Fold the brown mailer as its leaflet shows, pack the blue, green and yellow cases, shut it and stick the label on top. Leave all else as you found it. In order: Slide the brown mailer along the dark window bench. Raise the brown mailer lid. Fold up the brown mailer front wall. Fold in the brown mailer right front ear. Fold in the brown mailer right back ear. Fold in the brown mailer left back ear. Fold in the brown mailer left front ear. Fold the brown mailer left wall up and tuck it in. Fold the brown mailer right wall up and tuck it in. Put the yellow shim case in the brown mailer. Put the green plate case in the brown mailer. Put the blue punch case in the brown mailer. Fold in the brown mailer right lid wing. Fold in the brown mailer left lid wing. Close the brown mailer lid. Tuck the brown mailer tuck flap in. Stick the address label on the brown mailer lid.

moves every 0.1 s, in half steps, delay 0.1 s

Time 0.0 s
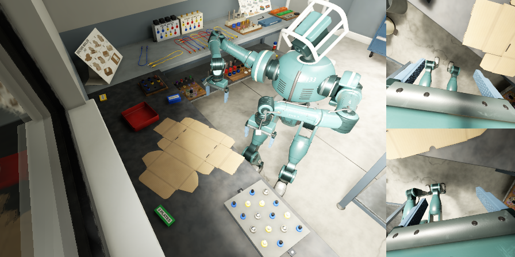C546 R522698502500600501420500560110e526646576 L566702420501600500420501560110e638657405

hold
B500499495
B500495483
B500490466
B500486450
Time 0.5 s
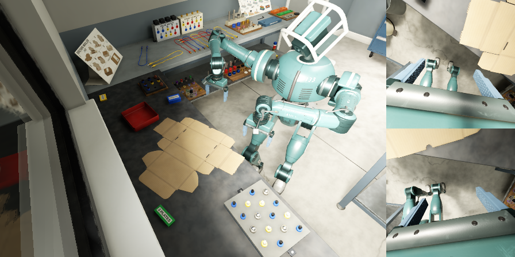C546 R521698506500600501422499563110e526646579 L562702422501600500422500562110e635657406

B499483439
B499481432
B499480429
B499481432
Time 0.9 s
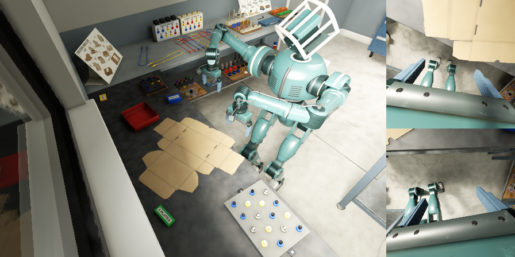C546 R515698533500600501435500576110e534646602 L541702443501600500434501575110e612657413

B499483440
B500486452
B500491467
B500496484
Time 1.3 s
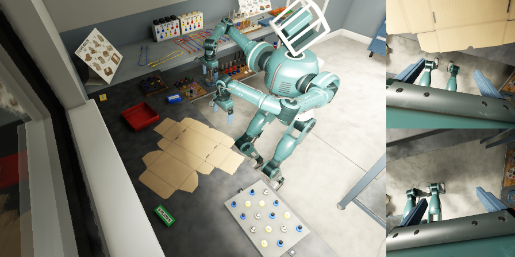C546 R515698558500600500448500585110e546646624 L526702465501600500447501585110e589657424

hold
hold
hold
hold
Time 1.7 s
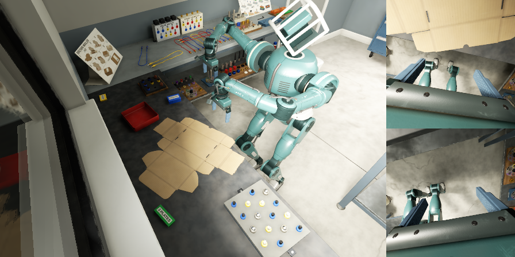C546 R516698560500600501449500586110e548646627 L525702467501600500449501586110e586657426

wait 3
L497498500500500503500
L492496499499500506500
L486494499499502508500
L479490499497502513500e504482502
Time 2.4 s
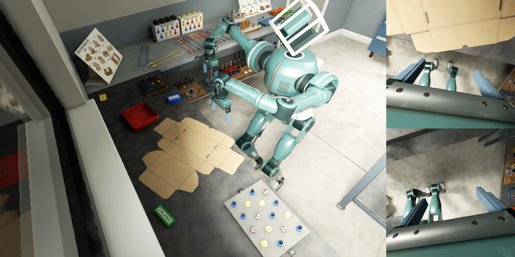C546 R515698560500600501449500586110e548646627 L524702467499600500449500586110e586657426

L474486500497504518500e506476501
L469482500495504522500e507474499
L462478498496506527500e509474498
L455472498496506529500e511466501
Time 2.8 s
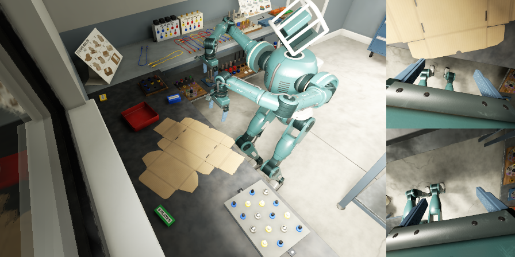C546 R515698560500600501449499586110e548646627 L519699467487599497451496587110e587653426

L452464498494508534500e513466500
L449454501492512538500e516462500
L447448502492516540500e518458500
L446440503492518543500e520456502
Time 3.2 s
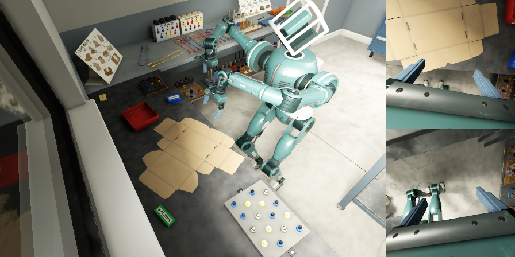C546 R515698560500600501449500586110e548646627 L509692467464593495459489590110e590646426

L444434504490520544500e521456503
L439434504486524545500e517464504
L433440503481528546500e512474505
L430448503477532547500e506482508
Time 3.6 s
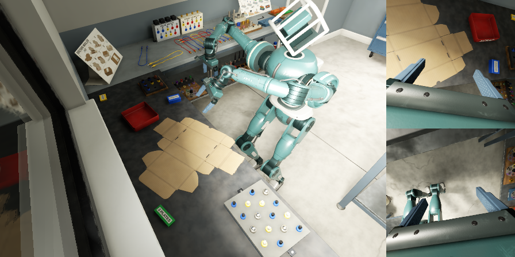C546 R515698560500600501449499586110e548646627 L497679467436577495476486596110e593637427

L430450506473536548500e504488507
L435450512467542548500e501492507
L445452522463546546500e499492508
L457456530459550544500e499492508
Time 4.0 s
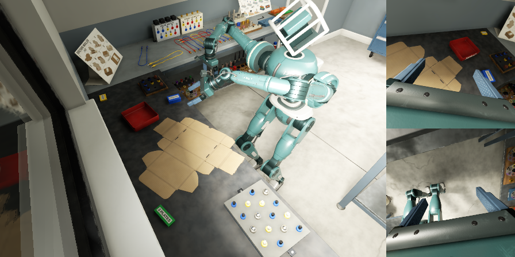C546 R515698560500600501449500586110e548646627 L481667469412547505509506599110e594634430

L472462538455554542500e499492508
L488476546452558539500e499492508
L503492551448562535500
L519508554443566529500
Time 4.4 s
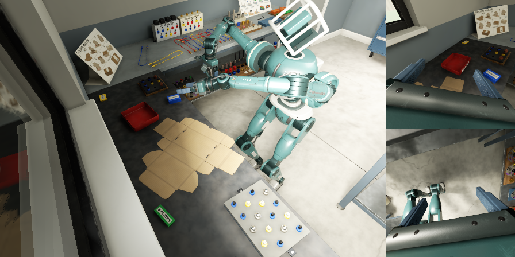C546 R515698560500600501449499586110e548646627 L476660476407527525535540585110e594632431

L533520559433572532500
L546522568419578543500
L551522572411582555500
L552522563407582563500e489518499
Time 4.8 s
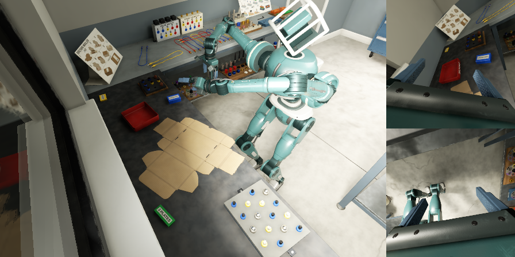C546 R515698560500600501449500586110e548646627 L482663488422527557550581531110e593632433

L553532549410580566500
L552540532414580568500
L551548518417580566500
L545554502419580562500e490520498
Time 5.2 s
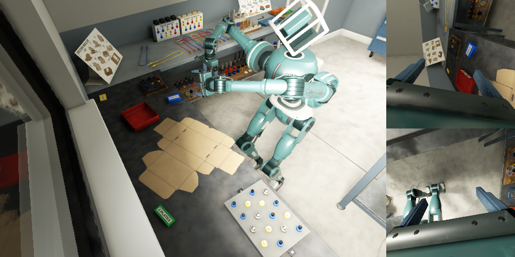C546 R515698560500600501449500586110e548646627 L493669499446541574502588453110e591635432

L540558485422580559500e489522496
L534558469425578554500e491520495
L530556457428576548500e492516499
L524552447431574542500e492516499
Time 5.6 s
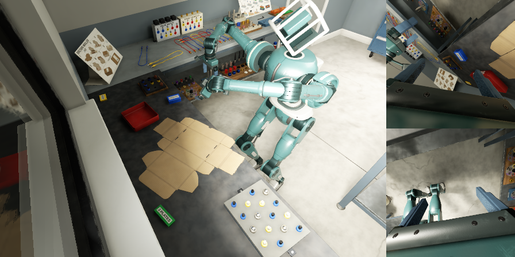C546 R515698560500600501449499586110e548646627 L501681497466564568438539432110e589639432

L516548438434572536500e490516500
L511542431436568529500e493516501
L507538427439564524500e493516501
L504530427443560519500e493514501
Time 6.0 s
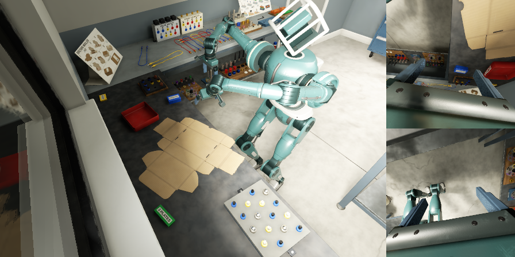C546 R515698560500600501449500586110e548646627 L505691485476585546406491467110e588642431

L502522423446556513500e493512501
L502516426449550508500e494512502
L501510429453546505500e496510501
L501506435457542502500e496510501
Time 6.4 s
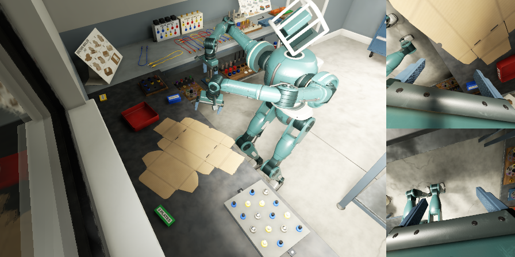C546 R515698560500600501449500586110e548646627 L506696469480596519404477514110e587645431

L500502438463536499500e496508501
L500500443466530497500e500508500
L501496450469526497500e497508500
L501494457473522496500e497506500
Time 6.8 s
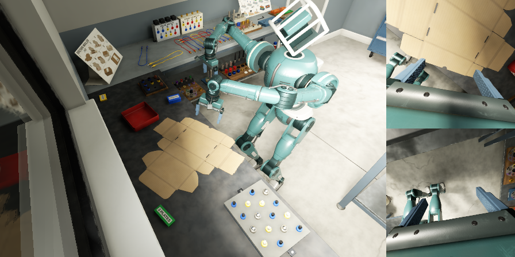C546 R515698560500600501449500586110e548646627 L506697456482598497412486545110e586647431

L502496465478516495500e498506501
L501496470483512496500e498504501
L501496479487510497500e500502500
L501498486493506498500e502500499
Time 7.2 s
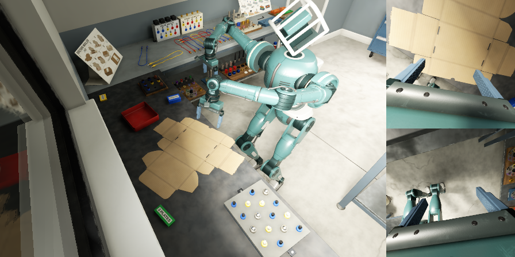C546 R515698560500600501449500586110e548646627 L507696448484597483418497558110e585648431

L502500493496504498500e500500500
Le500500500
hold
hold
